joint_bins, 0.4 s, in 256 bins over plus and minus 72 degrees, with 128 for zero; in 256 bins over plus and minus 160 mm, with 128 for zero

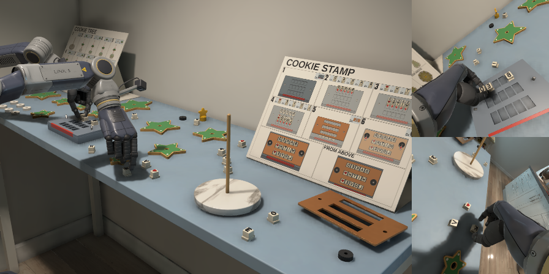R joints 41 41 -76 73 3 -94 102, 520 -306 36, 0 0 -100, 27 -96 0, 21, tips 15 22 125, 15 72 125, 6 43 74, -10 40 66, -21 39 60. L joints 73 13 -108 104 -15 -79 66, 423 113 49, 0 -14 -99, -89 -44 6, 3, tips 16 -34 124, 16 -60 125, 6 -45 63, -10 -43 56, -22 -42 51. Torso joints 699. Base. Camera 418 -1335 473, 27 90 -34, 96 -29 0

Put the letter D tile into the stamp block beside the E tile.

128 128 128 128 128 128 128 55 128 128 128 128 128 128 128 128 128 128 128 128 128 128 128 140 141 106 130 128 140 148 0 128 128 128 128 128 128 128 128 128 128 128 128 128 128 128 128 128 128 128
